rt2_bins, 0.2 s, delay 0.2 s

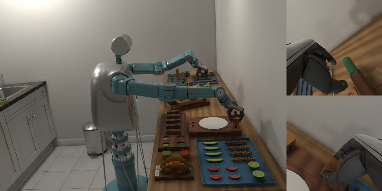R 703 -375 80, 4 16 -99, 97 -25 0, 16, tips 15 25 124, 15 68 125, 6 44 63. L 680 192 188, -4 18 -98, -99 -16 1, 29, tips 15 -17 124, 15 -77 125, 6 -43 74. Base. Camera 131 -1696 734, 4 95 -31, 99 -8 -11

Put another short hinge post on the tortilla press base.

0 128 128 126 128 128 128 252 128 128 128 128 128 128 128 128 128 128 128 128 128 128 128 178 128 128 128 128 128 128 128 128 128 128 128 128
